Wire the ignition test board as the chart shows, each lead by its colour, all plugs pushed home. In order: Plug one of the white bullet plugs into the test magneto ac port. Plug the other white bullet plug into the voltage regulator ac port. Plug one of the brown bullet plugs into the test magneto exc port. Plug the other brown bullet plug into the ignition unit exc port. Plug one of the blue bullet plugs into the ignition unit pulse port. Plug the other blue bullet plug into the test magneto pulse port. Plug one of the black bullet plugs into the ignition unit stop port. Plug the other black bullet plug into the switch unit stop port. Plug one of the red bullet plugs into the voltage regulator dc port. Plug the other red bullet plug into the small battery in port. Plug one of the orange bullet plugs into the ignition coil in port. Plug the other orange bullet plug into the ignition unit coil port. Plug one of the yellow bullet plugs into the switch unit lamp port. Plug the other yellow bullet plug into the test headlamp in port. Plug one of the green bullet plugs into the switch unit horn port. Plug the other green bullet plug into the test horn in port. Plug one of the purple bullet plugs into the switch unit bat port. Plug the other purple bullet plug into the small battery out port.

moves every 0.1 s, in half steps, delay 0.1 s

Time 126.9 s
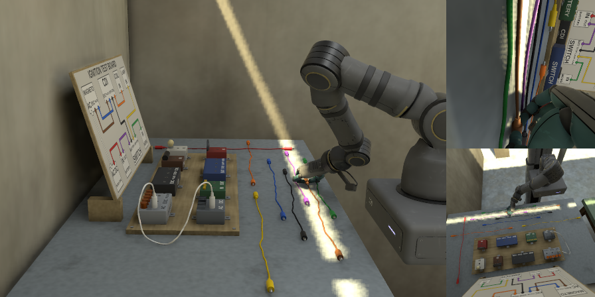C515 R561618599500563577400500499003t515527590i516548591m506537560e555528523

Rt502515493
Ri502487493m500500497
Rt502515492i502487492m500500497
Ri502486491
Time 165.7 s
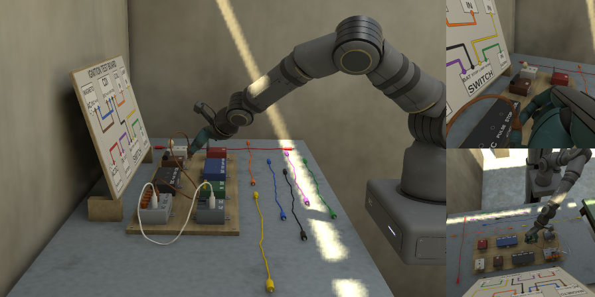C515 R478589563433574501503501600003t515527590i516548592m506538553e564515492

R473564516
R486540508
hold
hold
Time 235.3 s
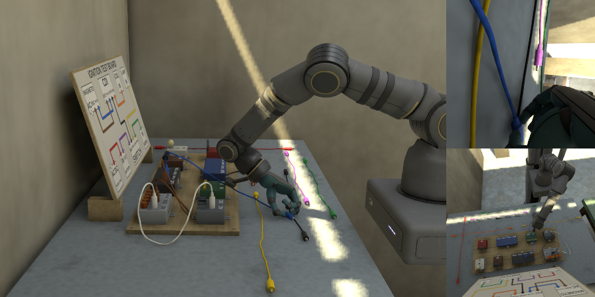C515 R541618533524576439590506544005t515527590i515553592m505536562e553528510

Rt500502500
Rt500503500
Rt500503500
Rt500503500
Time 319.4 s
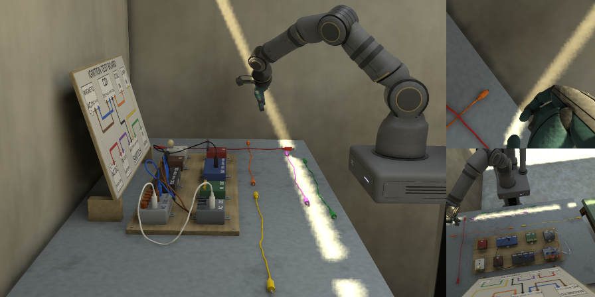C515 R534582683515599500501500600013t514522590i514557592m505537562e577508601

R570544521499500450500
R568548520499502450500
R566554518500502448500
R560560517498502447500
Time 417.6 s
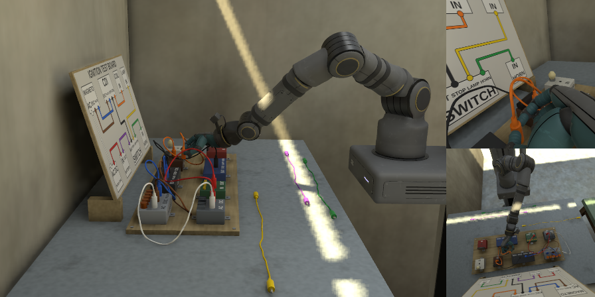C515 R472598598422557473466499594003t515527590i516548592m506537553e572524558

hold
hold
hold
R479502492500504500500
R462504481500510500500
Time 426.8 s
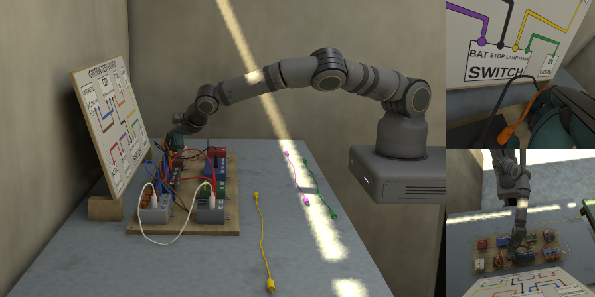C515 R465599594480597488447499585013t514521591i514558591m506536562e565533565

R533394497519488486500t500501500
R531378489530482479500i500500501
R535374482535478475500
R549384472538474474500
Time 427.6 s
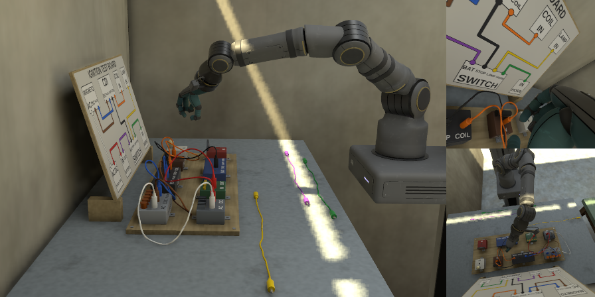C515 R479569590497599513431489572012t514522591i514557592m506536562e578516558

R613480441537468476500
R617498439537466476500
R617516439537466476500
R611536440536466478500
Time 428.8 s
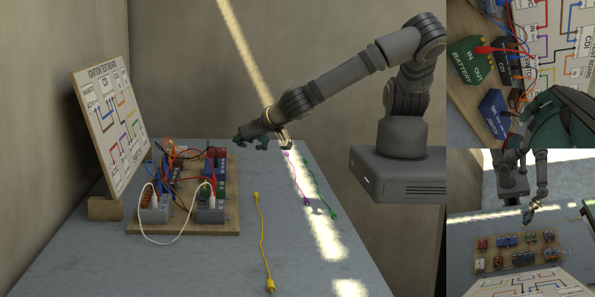C515 R520588569506575566402492518012t514522591i514557592m506536562e612514537

R519620493521472485500
R514596497514480490500
R507570500
R504540500
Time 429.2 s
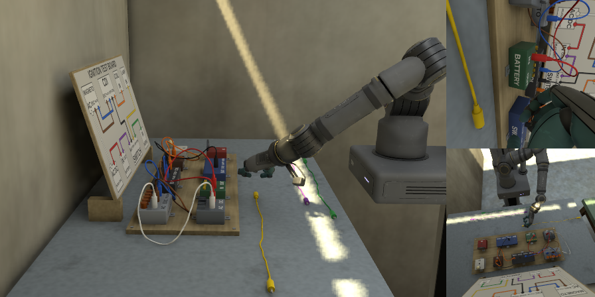C515 R523606568500565576400499501012t514522591i514557592m506536562e612527529

hold
hold
hold
R499500502
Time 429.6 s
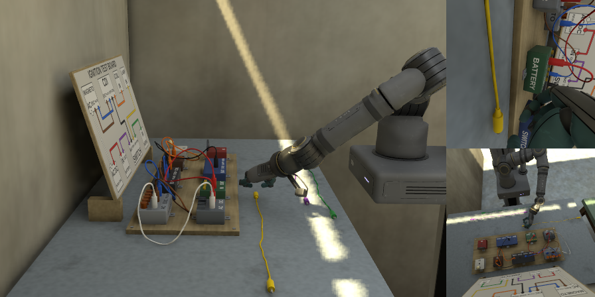C515 R524611568499564577400500499012t514522591i514557592m506536562e612530527

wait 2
R497508501
R497518501
R497526501
R499530502498502499500
R499528502
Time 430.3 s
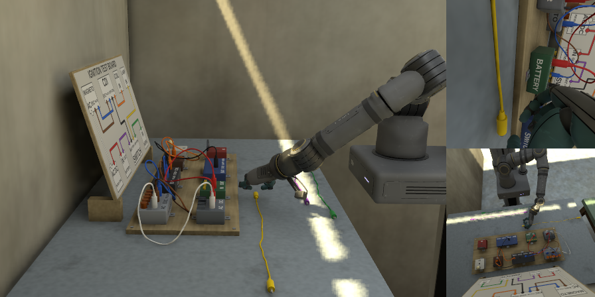C515 R523613568499564577400500499012t514522591i514557592m506536562e611532527

R498524503
R498518503500500500500
R499512502
hold
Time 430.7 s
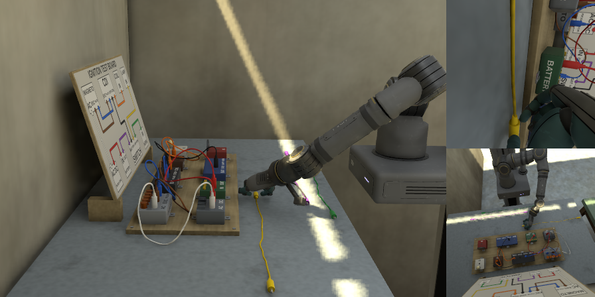C515 R523617568500565576400500500012t514522591i514557592m506536562e610535526

hold
hold
hold
Rt501505500i501495500
hold
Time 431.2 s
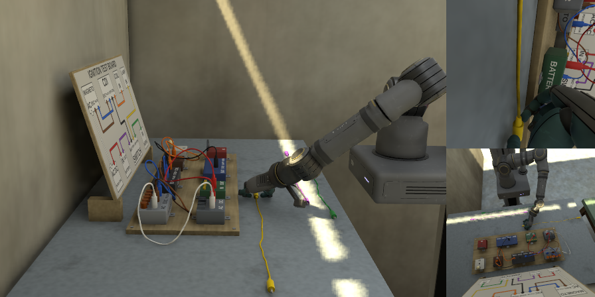C515 R523618568499564577400500499012t514522591i514556592m506536562e610536526

Ri501494500
Rt500502500i500494500
Ri501495500
Rt500497499i500499499
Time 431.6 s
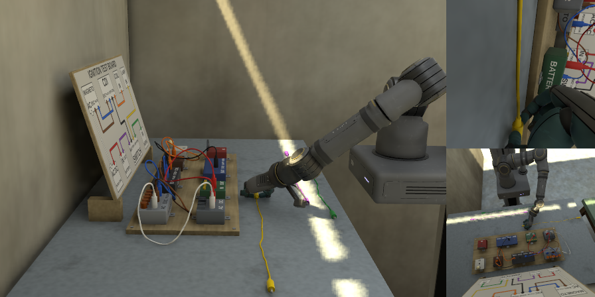C515 R523618568499564577400500499004t515527591i515550592m506536562e610536526

Rt500504497i501495496m500501499
Rt501510494i502490493m500500498
Rt502514493i503488492m500500497
hold
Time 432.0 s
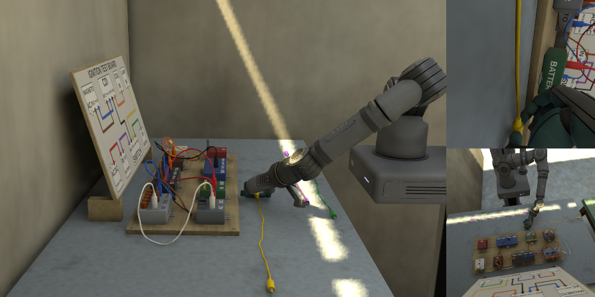C515 R523618568499564577400500499003t515527589i516548591m506536561e610536526

Rt502514493i503486492m500500497
Ri503486492
Rm500500497
Rt501515492
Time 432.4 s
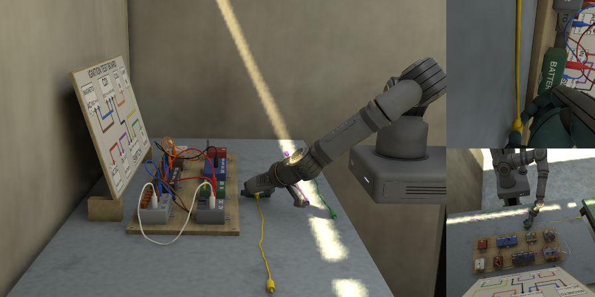C515 R523618568499564577400500499003t515527590i515548592m506536557e610536526

hold
Rm500500498
hold
hold
Rm500501499
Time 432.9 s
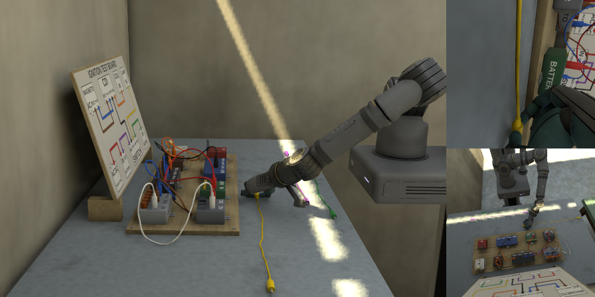C515 R523618568499564577400500499003t515527590i515548592m506537554e610536526

R499498502
R499494502
R499488502
R499482502
R501478503
R502476501
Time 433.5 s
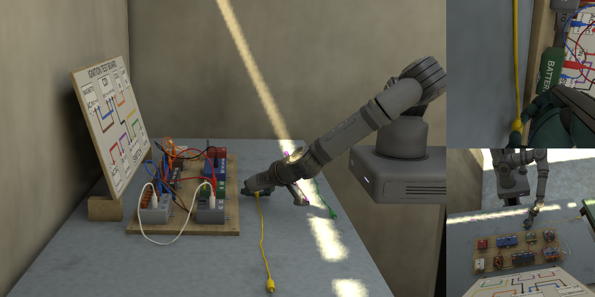C515 R523617568499564577400500499003t515527590i515548592m506537554e610535526

R502476501
R499482502
hold
hold
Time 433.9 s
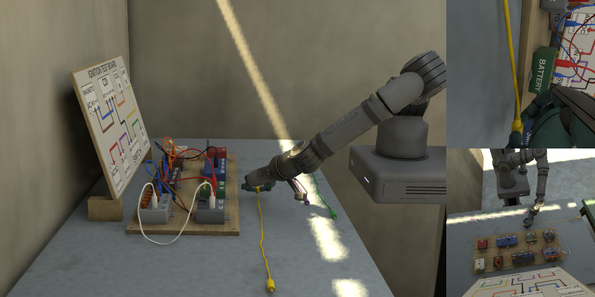C515 R523613568499564577400500499003t515527590i515548592m506537554e611532527

R499498502
hold
hold
R501466503496502502500
R501434503492504505500
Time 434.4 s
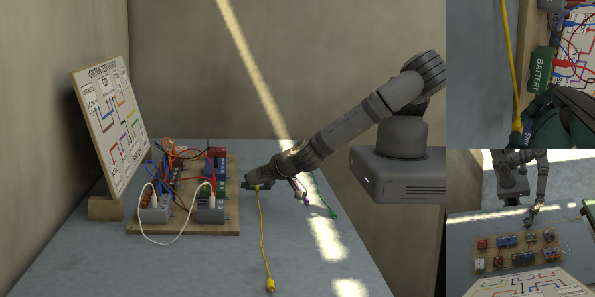C515 R523613568499564577400500499003t515527590i515548592m506537554e611531527

R505400508484512511500
R512384515475518517500
R520382525469524523500
R527388532464526527500
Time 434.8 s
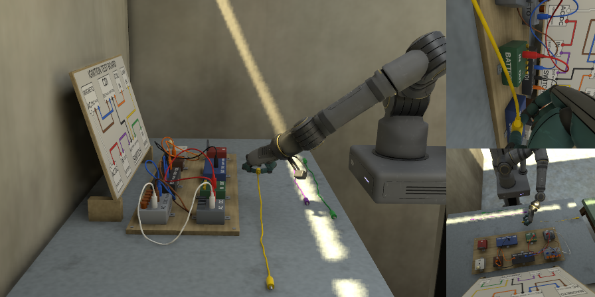C515 R524599568500571571400494505003t515527590i515548592m506537554e614522531

R528406534462528526500
R524422534461528527500
R510444533462528526500
R498460529462528526500
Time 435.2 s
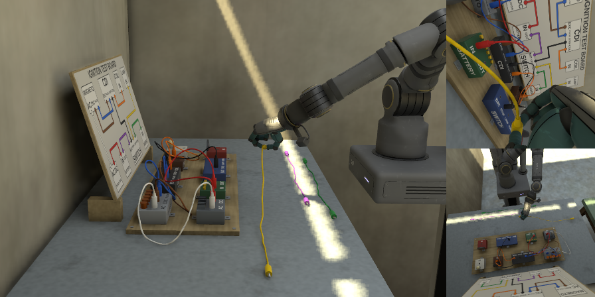C515 R528585573498583555404483521003t515527590i515548592m506537554e622510539

R491474532462528526500
R490484539461528527500
R499490561463528529500
R506492584463528529500
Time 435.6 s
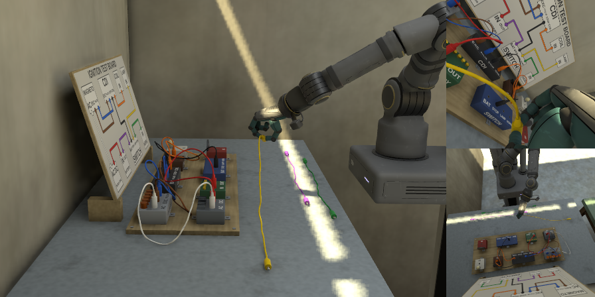C515 R527581577492592538411476539003t515527590i515548592m506537554e624506542

R505494615467526526500
R499496637469522523500
R479498645470522521500
R459500642470522521500
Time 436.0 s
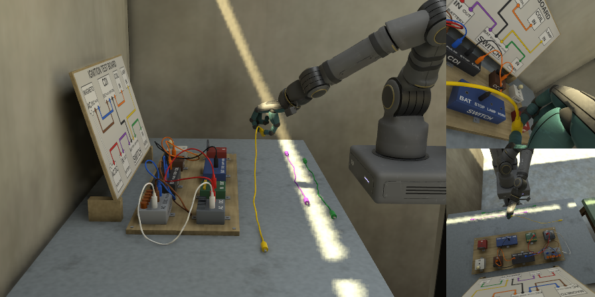C515 R527580593484596523421474555003t515527590i515548592m506537554e622504545

R443502620469524523500
R436502594467524526500
R442504565464526527500
R453504544463526529500
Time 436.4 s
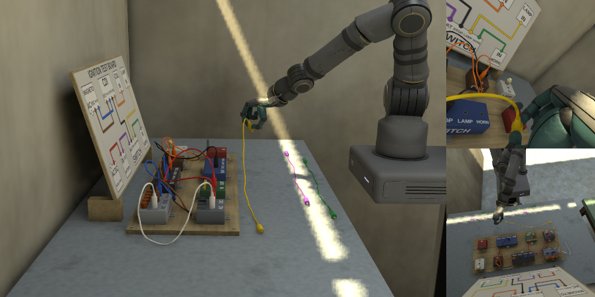C515 R520580609476597511430475567003t515527590i515548592m506537554e608499554

R466506528463528529500
R474506519463526529500
R477510514461528527500
R476516511461526527500
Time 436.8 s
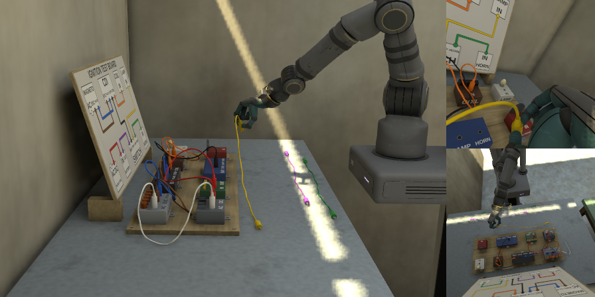C515 R513581614461592495445481582003t515527590i515548592m506537554e600498560

R471528508461528527500
R468544506462526526500
R473568502466524524500e433536505
R479588499473520521500
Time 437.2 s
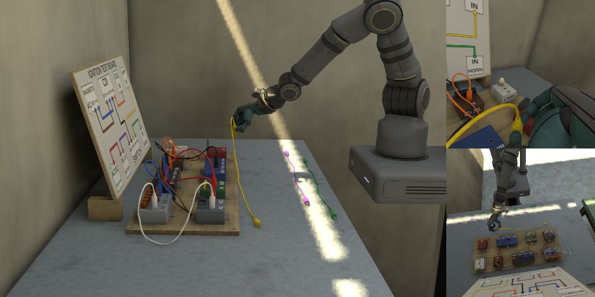C515 R508585615447583484460492591003t515527590i515548592m506537554e595498565

R486582496481514514500
R489566495
R494538498
R496518500497500501500
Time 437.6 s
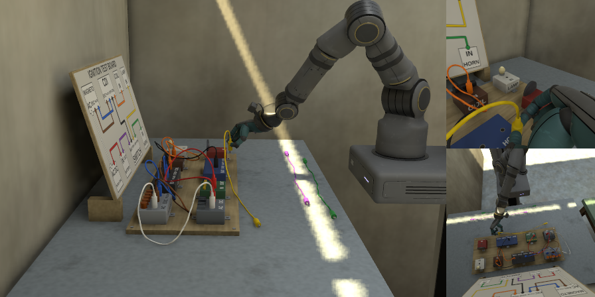C515 R505597614440577480467498594003t515527590i515548592m506537554e585506563

hold
hold
hold
hold
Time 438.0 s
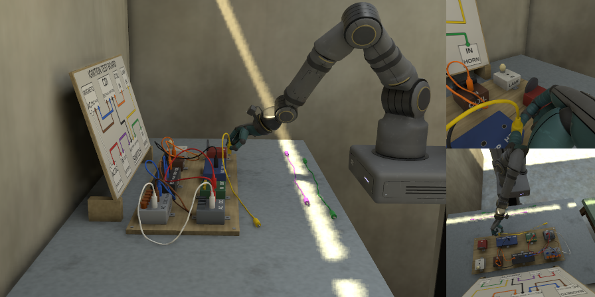C515 R505598614439577479467499594003t515527590i515548592m506537554e583507563

R482502491
R462504481
R447508471
R444510469
R458516476
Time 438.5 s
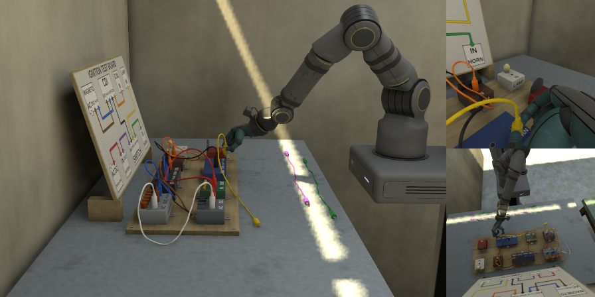C515 R501599612440577479467499594003t515527590i515548592m506537554e582509562

R474518486
R487518494
R496514500
R497510501
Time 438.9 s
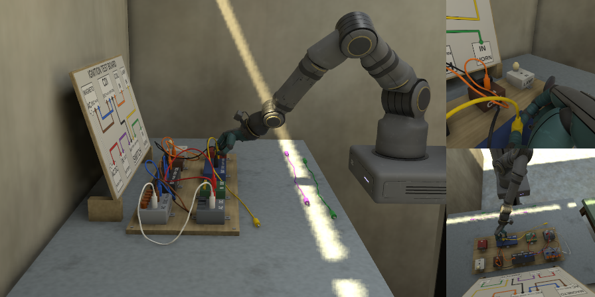C515 R496601608440577479467499594003t515527590i515548592m506537554e579513560

hold
R499504502
R499504502
hold
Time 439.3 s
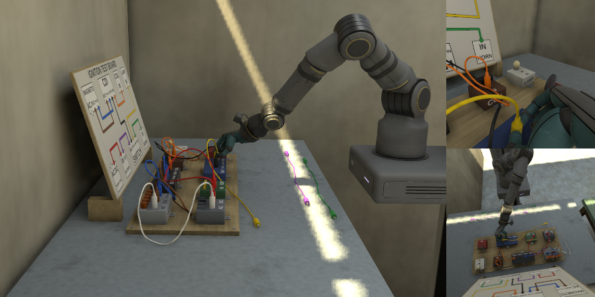C515 R496603608440577479467499594003t515527590i515548592m506537554e579514560

hold
hold
Rt503518489i504483487m500501499
Rt503519488i504482486
R500504500t503521488i505480486
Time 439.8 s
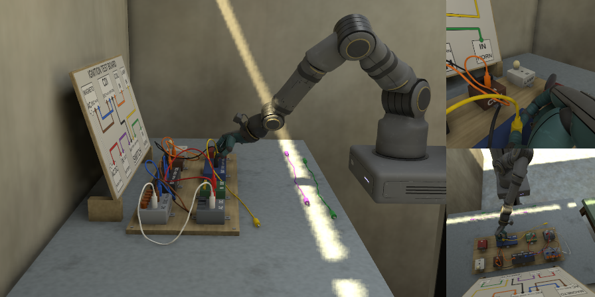C515 R496603608440577479467499594003t515527590i515548592m506538553e578514560

R500506500
R500508500
R500510500
R500512500
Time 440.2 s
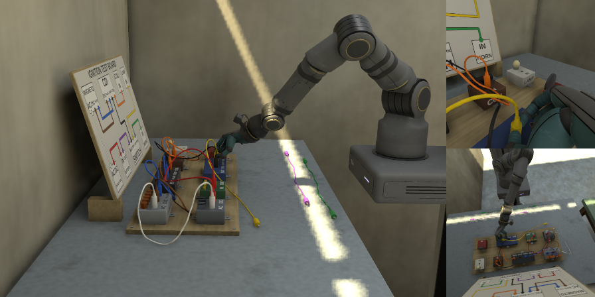C515 R496603608439577479467499594003t515527591i515547592m506538553e578514560

R498512499
hold
R498510499
hold
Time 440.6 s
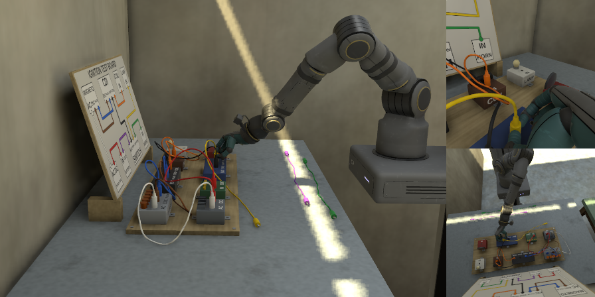C515 R496604608439577479467499594003t516527591i515547592m506538553e578514560

hold
R500506500t501512494i502489493
R499502502t499500500i500499500
R499500502t500499500i500501500
R499496502501498498500t500498500i498502500
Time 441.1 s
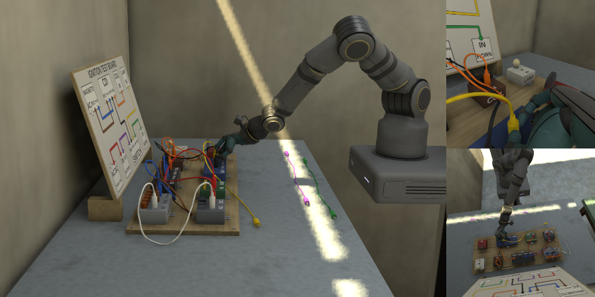C515 R496604608439577479467499594004t516527591i516547592m506538553e578515560

R499492502505492489500t500497500i499503500
R497490501512486477500t500496500i499503500
R497486501516480467500t499496500i499506500m500499504
R497486501519478462500t499500500m500500505
